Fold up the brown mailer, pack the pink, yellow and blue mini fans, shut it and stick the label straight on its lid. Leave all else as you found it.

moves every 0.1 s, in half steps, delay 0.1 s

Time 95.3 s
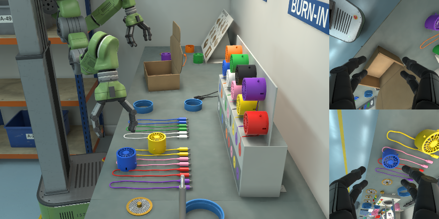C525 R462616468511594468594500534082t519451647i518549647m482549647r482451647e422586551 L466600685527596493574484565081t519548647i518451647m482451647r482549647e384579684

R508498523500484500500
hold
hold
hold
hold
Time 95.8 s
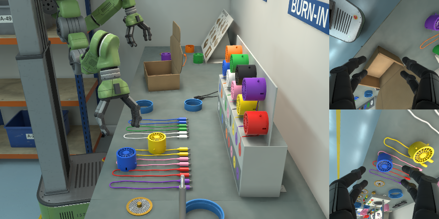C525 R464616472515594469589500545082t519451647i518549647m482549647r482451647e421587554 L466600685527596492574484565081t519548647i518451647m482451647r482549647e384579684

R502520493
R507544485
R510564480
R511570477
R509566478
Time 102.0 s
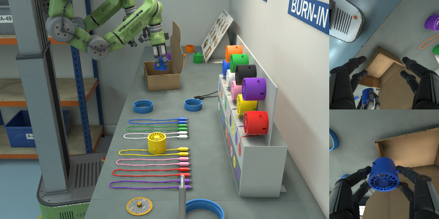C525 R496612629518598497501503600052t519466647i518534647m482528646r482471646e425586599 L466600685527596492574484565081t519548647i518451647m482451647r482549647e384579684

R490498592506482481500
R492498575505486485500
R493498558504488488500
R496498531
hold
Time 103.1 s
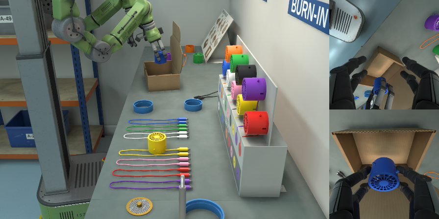C525 R494611653533594505485500599052t519466647i518534647m482528646r482471646e424591605 L466600685527596492574484565081t519548647i518451647m482451647r482549647e384579684

hold
hold
hold
R520518504
R542542506
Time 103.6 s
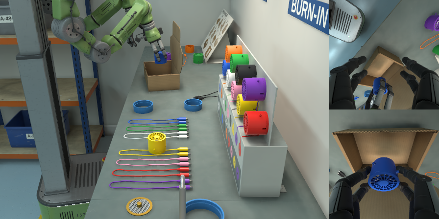C525 R494611653534594505485500599052t519466647i518534647m482528646r482471646e423591605 L466600685527596492574484565081t519548647i518451647m482451647r482549647e384579684

R544568506
R531582504
R513584502
R502576499
R497560499
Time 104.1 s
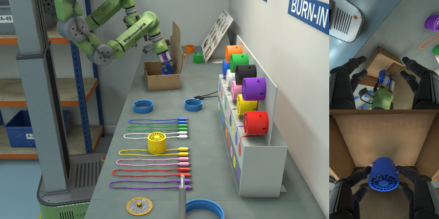C525 R503628654534594504485501599052t519466647i518534647m482528646r482471646e425595605 L467600686527596492574484565081t519548647i518451647m482451647r482549647e384579684

R497544499t499510498i501486497m501492499r501509499
R497524499t500503499i500495499m500497499r500503499
Rt500499500i500501500m500501500r500499500
Rt500499500i500501500m500501500r500499500
Rt500498500i500502500m500502500r500498500
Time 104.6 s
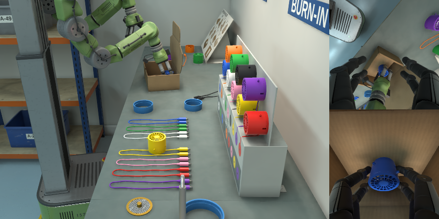C525 R503638654534594505485500599054t519464646i518535647m482529646r482470646e423597603 L466600686527596492574484565081t519548647i518451647m482451647r482549647e384579684

R499498498500502500500t500498500i500502500m500502500r500498500
Rt500496500i500504500m500504500r500496500
Rt500497500i500503500m500503500
Rt499500500i500501500m500506500r500495500
Rt500501500r500496500
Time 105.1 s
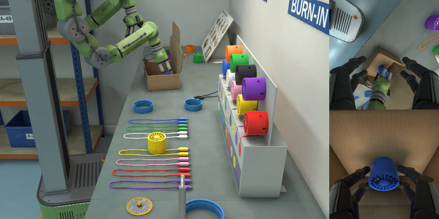C525 R503638654534594504486500599062t519460647i518539647m482533646r482466647e423597603 L466600685527596492574484565081t519548647i518451647m482451647r482549647e384579684

Rt500502500
Rt500501500
hold
hold
R498476501
R497450499t500497500i500502500m500504500r500497500
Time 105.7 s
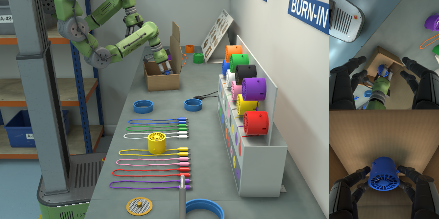C525 R503638654534594504486500599061t518462647i518539647m482537646r482463647e423597603 L466600685527596492574484565081t519548647i518451647m482451647r482549647e384579684

R489426500t500492500i500508500m500509500r500491500
R478418493t500490500i500510500m500511500r500489500
R471420476t500492500
R470430456
R480452431
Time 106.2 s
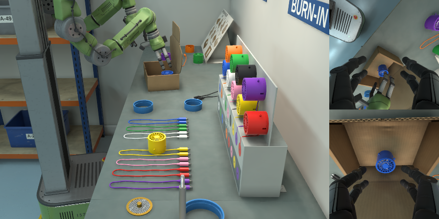C525 R498620651534594505486500599080t518452647i518548647m482548646r482452647e424594604 L466600686527596492574485565081t519548647i518451647m482451647r482549647e383579684

R496472410
R507484398
R511486399
R511488399
R510486401
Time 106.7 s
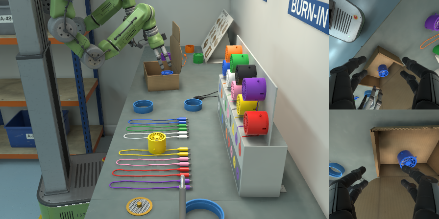C525 R499613628534594505486500599081t518451647i518548647m482548646r482452647e419594596 L466600685527596492574485565081t519548647i518451647m482451647r482549647e384579684

R508488408
R506488421
R505492435
R504492452
R501496472
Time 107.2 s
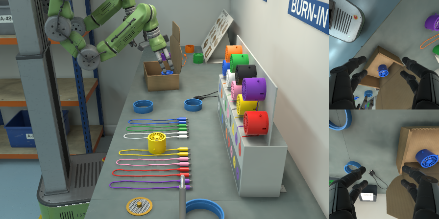C525 R501610607534594505486500599081t518451647i518548647m482549646r482452647e417594590 L466600685527596492574484565081t519548647i518451647m482451647r482549647e384579684

hold
hold
R498498501
hold
hold
R498498501
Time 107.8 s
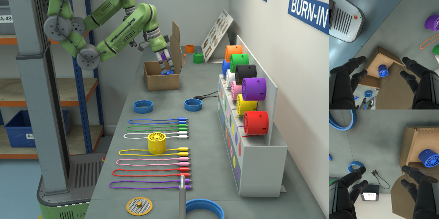C525 R501610605534594504486500599081t518451647i518548647m482549646r482452647e417593590 L466600685527596492574484565081t519548647i518451647m482451647r482549647e384579684

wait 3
B500499500
B500495499
B500489498
R499500498 B501482497
B501476496
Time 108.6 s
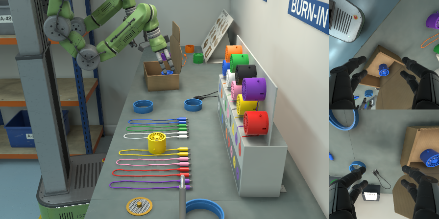C525 R502610603534594504486501599081t518451647i518548647m482549646r482452647e417593588 L467600683527596492574485565081t519548647i518451647m482451647r482549647e384579682

B501470495
B501465494
B502460493
B502455492
B502450492
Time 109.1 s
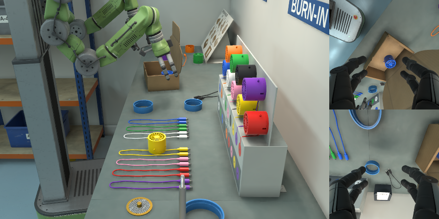C525 R505610582534594503488501599081t518451647i518548647m482549646r482452647e420593571 L472600664527596492576485564081t519548647i518451647m482451647r482549647e389579666

B502446491
B503442490
B503439489
B503436489
B502434489
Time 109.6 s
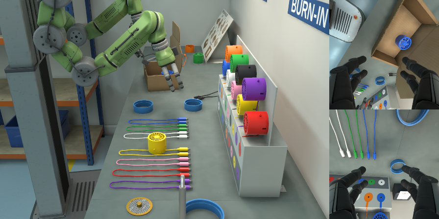C525 R510610549534594502492500600081t518451647i518548647m482549646r482452647e424593542 L480600631526596491578485561081t519548647i518451647m482451647r482549647e396579638

B502432489
B502430488
B503429488
B503429488
B503429488
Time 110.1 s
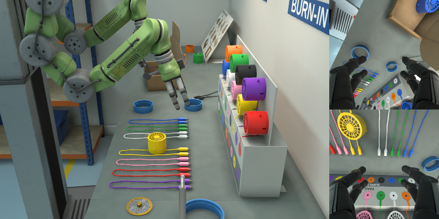C525 R514610508534594501496500600081t518451647i518548647m482549646r482452647e428593505 L487600591526596490580484558081t519548647i518451647m482451647r482549647e404579602

B503429488
B503431488
B502433488
B502435489
B502438490
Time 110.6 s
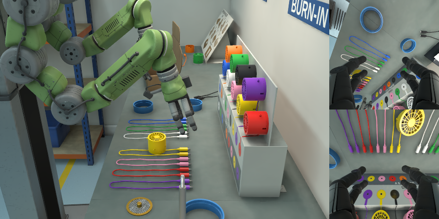C525 R516610466534594500501500600081t518451647i518548647m482549646r482452647e430593467 L493600551525596489583484554081t519548647i518451647m482451647r482549647e410579565

B503441490
B502445490
B502448491
B502453492
B502458493
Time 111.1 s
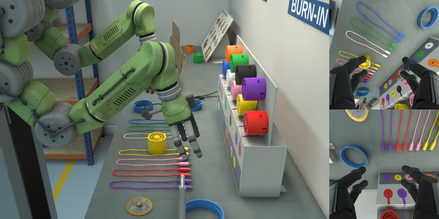C525 R516610433534594499504500600081t518451647i518548647m482549646r482452647e431593436 L496600518525596488585484551081t519548647i518451647m482451647r482549647e414579534

B502463494
B501469495
B501474496
B501480496
B501486497
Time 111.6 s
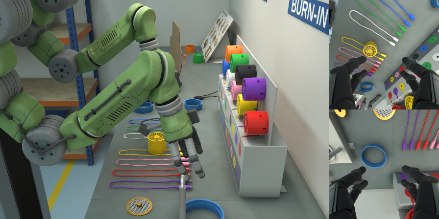C525 R516610413534594498506500600081t518451647i518548647m482549646r482452647e430593417 L498600499525596487585484549081t519548647i518451647m482451647r482549647e416579515

B500492499
hold
hold
hold
hold
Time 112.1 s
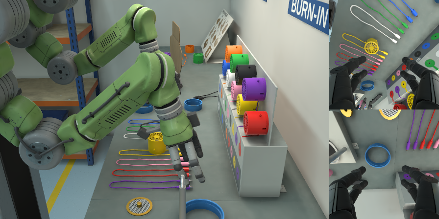C525 R516610411534594498506500600081t518451647i518548647m482549646r482452647e430593412 L498600496525596487586484549081t519548647i518451647m482451647r482549647e416579511

hold
hold
R518500479501504502500 L487518494500502506500
R539500459501508502500 L478536491498504513500
R556500442503512503500 L472550486498504518500
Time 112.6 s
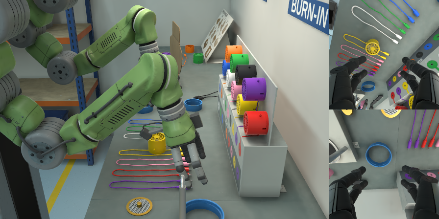C525 R519610408533594497508500600081t518451647i518548647m482549646r482452647e432593412 L496603495522597487587487548081t519548647i518451647m482451647r482549647e416579512

R565502431503516503500 L471552485498504518500
R571504424504516505500 L474548486499504515500
R572502422501516504500 L480534490498504511500
R574500421501516504500 L487518494498502507500
R575500423501518504500 L493506498
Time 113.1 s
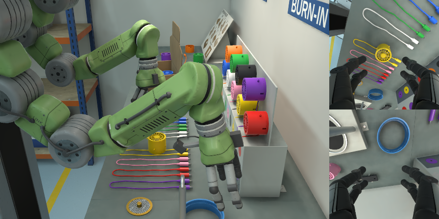C525 R537611389528596496521498598081t518451647i518548647m482549646r482452647e450588406 L490614492508598484589500546081t519548647i518451647m482451647r482549647e414581512

R573502424501518504500
R572502422501518502500
R566502416501518502500
R558500410501518502500
R545502404501518502500
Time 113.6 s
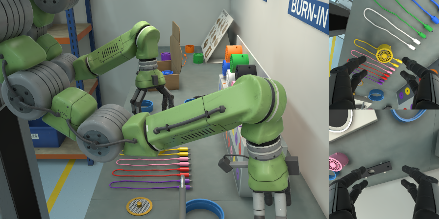C525 R555613368523597494536497593081t518451647i518548647m482549646r482452647e469578396 L490614492508598484589500546081t519548647i518451647m482451647r482549647e414582512

R530502398501518502500
R509504397501518502500
R487502401499520504500
R453502415499520504500
R427500430499518503500
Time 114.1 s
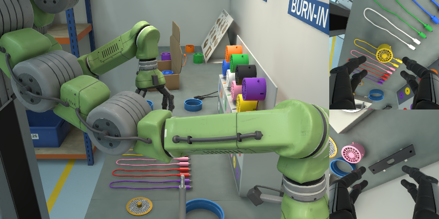C525 R559614342518598492551498586081t518451647i518548647m482549646r482452647e479565383 L490614492508598484589500546081t519548647i518451647m482451647r482549647e414581512

R415502445499516503500
R420500454499514503500
R436500463499512504500
R453500474499508504500
R475500488501504502500
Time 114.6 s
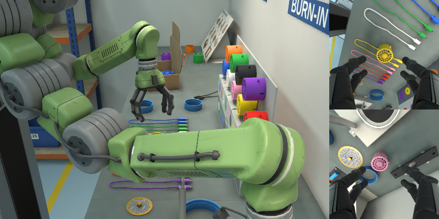C525 R540614329514598489562500578081t518451647i518548647m482549646r482452647e469571377 L490614492508598484589500546081t519548647i518451647m482451647r482549647e414581512

R490500497500502500500
hold
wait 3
R499496503
R498496505
hold
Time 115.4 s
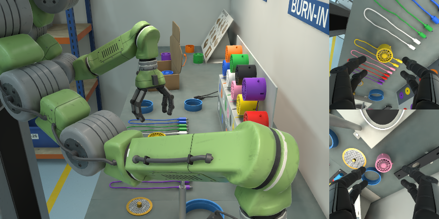C525 R538615327514598489563500578081t518451647i518548647m482549646r482452647e468572377 L490614492508598484589500546081t519548647i518451647m482451647r482549647e414581512

hold
hold
R501522497 L499522498
R502548495 L502548493
R504566492 L503568490
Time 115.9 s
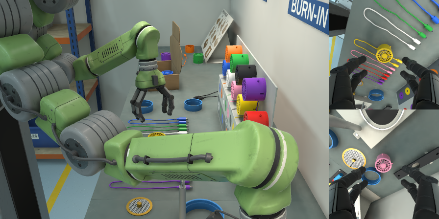C525 R538616328514598489563500578081t518451647i518548647m482549646r482452647e468572377 L490616492508598485589500546081t519548647i518451647m482451647r482549647e414582512

R506572492 L505574490500500500500
R506570494 L505570490
R504562494 L503562490
R505546496 L500550494
R503534497 L501538496
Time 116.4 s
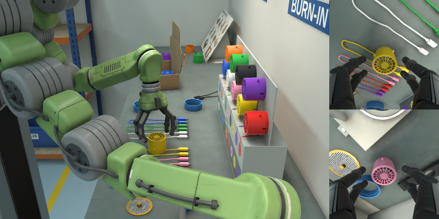C525 R540634325513599489563500578081t518451647i518548647m482549646r482452647e468574376 L491634489507599485589500545081t519548647i518451647m482451647r482549647e413590512

R502518499 L500520500
hold
hold
Rt500504500i500497500m500497500r500503500 Lt500497500i500503500m500502500r500497500
Rt500509500i500492500m500491500r500509500 L498500501t500491500i500508500m500508500r500491500
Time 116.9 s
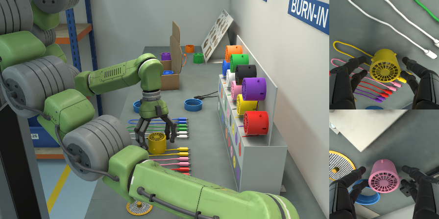C525 R541639325514598489563500578081t518451647i518548647m482549646r482452647e469574376 L492639488508598485589500545081t519548647i518451647m482451647r482549647e412592512

Rt500512500i500488500m500487500r500512500 Lt500488500i500512500m500512500r500488500
Rt500510500i500488500m500488500r500512500 Lt500490500i500512500m500512500r500488500
Rt500511500i500488500m500488500r500512500 Lt500490500i500512500m500512500r500488500
Rt500511500i500488500m500488500r500512500 Lt500488500i500512500m500512500r500488500
Rt500512500i500488500m500488500r500512500 Lt500491500i500508500m500512500r500488500
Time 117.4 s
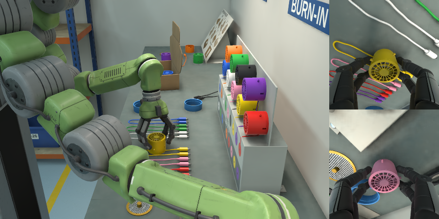C525 R541639325514598489563500578052t518466647i518534647m482533646r482467647e469574376 L492639488508598485589500545053t519534647i518466647m482466647r482533647e412592512

Rt500503499i500494499m500496499r500503499 Lt500497499i500505499m500503499r500498499
Rt500507497i500487496m500490497r500509497 Lt500493498i500513497m500508498r500493498
Rt500511496i500481494m500484495r500515495 Lt500488496i500520495m500515495r500487496
Rt500512497i500482495m500485496 Li500519495m500514496r500486496
Ri500484496m500487497
Lm500512497
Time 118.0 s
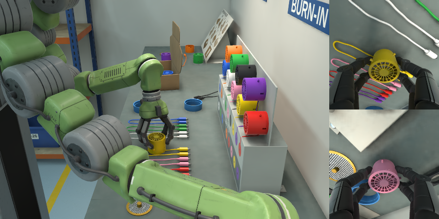C525 R541639325514598489563500578049t519467646i518532646m482530646r482469646e469574376 L492639488508599485589500545050t519533647i518467647m482471646r482529646e412592512

Li500518496
hold
R497494503 L499494503
R499472503 L499476503
R497446503 L499454503
R496424512501494502500 L501434504499502498500
R492418526501486504500 L506420506501506497500
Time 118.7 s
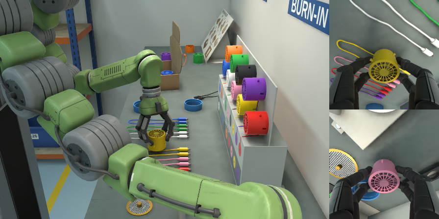C525 R541634325514598489563500578049t519467646i518532646m482530646r482470646e469573376 L492634488508598485589500546050t519533646i518467647m482471646r482529646e413591512

R491430541499476504500 L517416511500512494500
R489454553499468504500 L529418517500518489500
R488472557500464506500 L540424522502524487500
R488478557502464506500 L544430523503526484500
R488480555502466506500 L541438522503526484500
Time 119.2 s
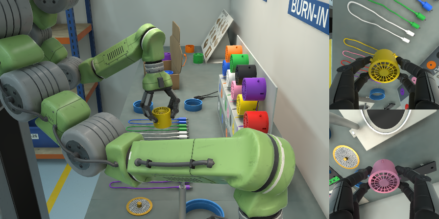C525 R539619335513599491545502590049t519467646i518532646m482530646r482470646e467575380 L498614491513598484594493534050t519533646i518467647m482471646r482529646e420583511

R486480558502466506500 L539444520504524486500
R486480558501464504500 L531454517502518489500
R488480555501464504500 L522466514501514491500
R488480555501464504500 L512480509502508493500
R488480555501466504500
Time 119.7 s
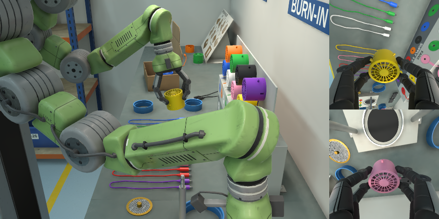C525 R536615349511599496514502599049t519467646i518532646m482530646r482470646e464576387 L508601495521596483597482515050t519533646i518467647m482471646r482529646e427578511

R486482558501466504500
R488482555501466504500
R488482555501466504500
R488480555501464504500
R488480555503464503500
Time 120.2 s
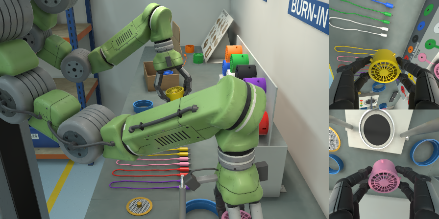C525 R533610363509600500483502599049t519467646i518532646m482530646r482470646e461576393 L508600496522596483597480514050t519533646i518467647m482471646r482529646e427577511

R488482555503466501500
R488482555503466501500
R486482556503466501500
R488480555503466501500
R488482555503466501500
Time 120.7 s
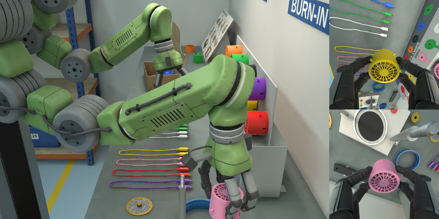C525 R530606378507600504453500589049t519467646i518532646m482530646r482470646e458573398 L508600496522596483597480514050t519533646i518467647m482471646r482529646e427577511

R488480555504464501500
R487482553504464501500
R487482553502466499500
R489484548502472499500
R492488530502482499500
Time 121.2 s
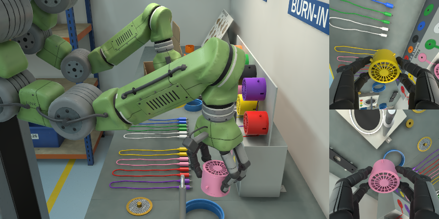C525 R527601392505600508428498570049t519467646i518532646m482530646r482470646e454568404 L508600496522596483597480514050t519533646i518467647m482471646r482529646e427577511

hold
Re492464503
hold
Re492464503
R498498501e492464503
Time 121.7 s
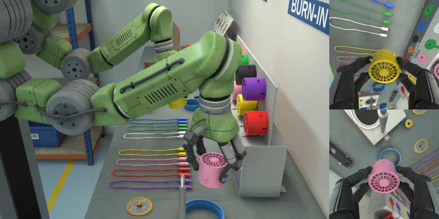C525 R526600396505600509423498564049t519467646i518532646m482530646r482470646e453567405 L508600496522596483597480514050t519533646i518467647m482471646r482529646e427577511

L496498501
hold
B500501500
B499505501
B499512502
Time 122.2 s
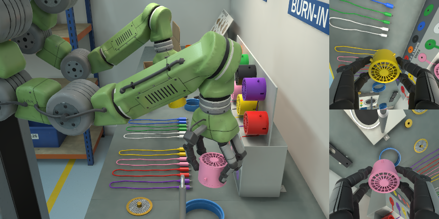C525 R526600396505599509423498564049t519467646i518532646m482530646r482470646e453567405 L508600496522596483597480514050t519533646i518467647m482471646r482529646e427577511

R497498503500500500500 B498518503
B498524503
R499496509 L498500507498500501500 B497530504
B496536505
B495540506
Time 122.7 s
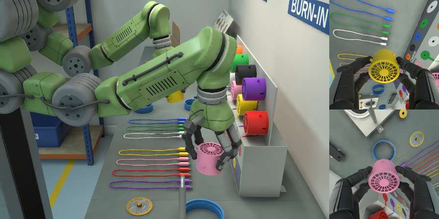C525 R526600409504599509422498563049t519467646i518532646m482530646r482470646e453567415 L507600509522596483597481515050t519533646i518467647m482471646r482529646e426577521

B495545507
B494550507
B494555508
Ri501483496m501487497r501514497 B493559509
B493562509
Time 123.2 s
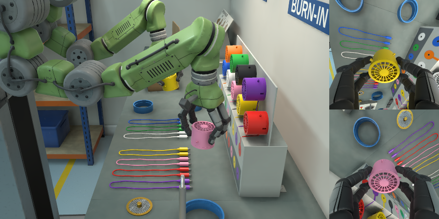C525 R525600437504599510421497561049t519467646i518532646m482530646r482470646e452567441 L503600537522596484596481518050t519533646i518467647m482471646r482529646e422577546

B492565509
B492567510
Li501518495m501512497r501488497 B492569511
R496498501 B492571510
B492572510
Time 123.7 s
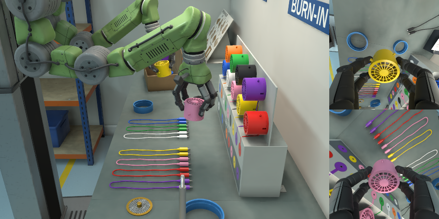C525 R522600477504599509419498558049t519467646i518532646m482530646r482469646e449567477 L496600575523596485596481521050t519533646i518467646m482471646r482529646e415577581

B491572510
B491572511
B491573511
B492570510
B492568510
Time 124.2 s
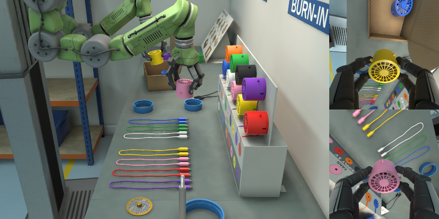C525 R517600520503599510416498555049t519467646i518532646m482530646r482469646e444567516 L488600617523596485595481525050t519533646i518467646m482471646r482529646e407577619

B493566510
B493564510
B493561509
B493557508
B494554507
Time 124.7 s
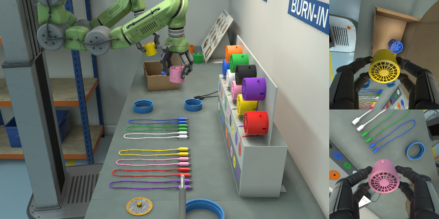C525 R511600557503600509415498552049t519467646i518532646m482530646r482469646e438567552 L479600654524596486594481528050t519533646i518467646m482471646r482529646e398577653

B495549507
B495544507
B495538506
B496533505
B497528504
